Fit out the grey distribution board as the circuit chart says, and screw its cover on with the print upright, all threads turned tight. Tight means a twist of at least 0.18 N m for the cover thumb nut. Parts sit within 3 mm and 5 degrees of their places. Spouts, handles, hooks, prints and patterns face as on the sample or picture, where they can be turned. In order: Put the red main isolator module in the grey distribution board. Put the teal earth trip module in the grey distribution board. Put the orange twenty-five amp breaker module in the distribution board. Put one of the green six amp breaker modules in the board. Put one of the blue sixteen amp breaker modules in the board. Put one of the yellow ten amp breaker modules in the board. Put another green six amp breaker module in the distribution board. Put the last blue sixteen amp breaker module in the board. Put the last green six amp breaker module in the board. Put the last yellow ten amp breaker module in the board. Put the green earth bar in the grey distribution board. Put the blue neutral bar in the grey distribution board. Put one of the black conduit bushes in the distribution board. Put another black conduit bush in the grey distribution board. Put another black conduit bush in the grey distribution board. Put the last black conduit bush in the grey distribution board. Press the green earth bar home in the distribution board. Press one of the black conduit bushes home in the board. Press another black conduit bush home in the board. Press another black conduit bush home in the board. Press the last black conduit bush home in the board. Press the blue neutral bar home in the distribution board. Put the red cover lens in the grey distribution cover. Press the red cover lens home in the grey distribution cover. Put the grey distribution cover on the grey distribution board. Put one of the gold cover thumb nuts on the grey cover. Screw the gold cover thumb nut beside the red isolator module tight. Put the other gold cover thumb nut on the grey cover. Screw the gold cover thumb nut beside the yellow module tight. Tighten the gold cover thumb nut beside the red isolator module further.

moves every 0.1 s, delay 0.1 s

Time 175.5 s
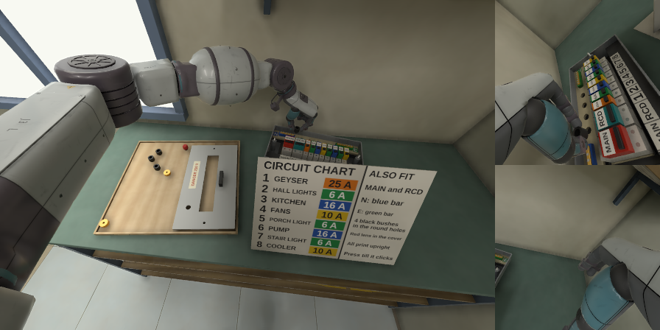C552 R643555305500600500556500583119t521486652i530630654m506630655e663512173 L558630395501598519400500506006t521461653i524425654m509444578e432553336 E503552

L517527509502495499500
L506519505
L500512501
L498505501501500500500t502487496i502511496
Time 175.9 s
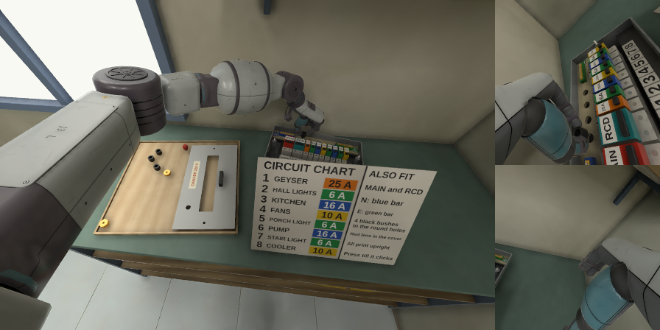C552 R643555305500600500556500583119t521486652i530630654m506630655e663512172 L565639398500598520400500500006t522461653i524425654m509444578e444559336 E503552

Lt502492498i501507498
Lt502494498i501505499
hold
hold
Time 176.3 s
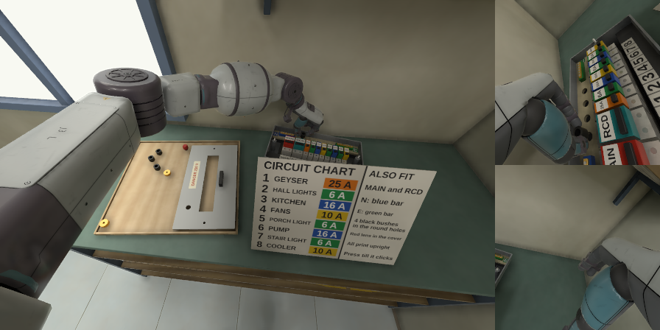C552 R643555305499600500556500583119t521486652i530630654m506630655e663512173 L565640398500598520400500500007t523461653i524423655m509444578e444559336 E503552

L500500500t501494499
L500501500
L499503500499500498500
L499505499
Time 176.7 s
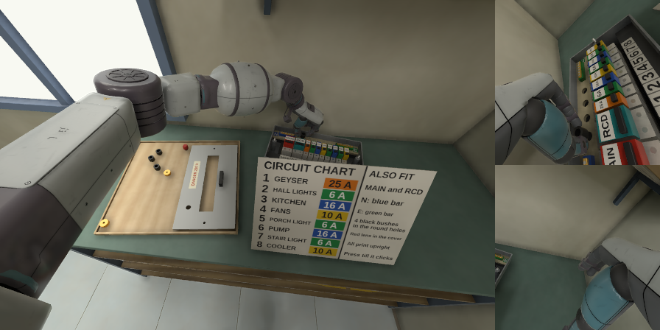C552 R643555305500600500556500583119t521486652i530630654m506630655e663512173 L565640398501598520400500501007t523461653i524423655m509444578e444560336 E503552

L499507500
L500506500
L500504500
L500502500
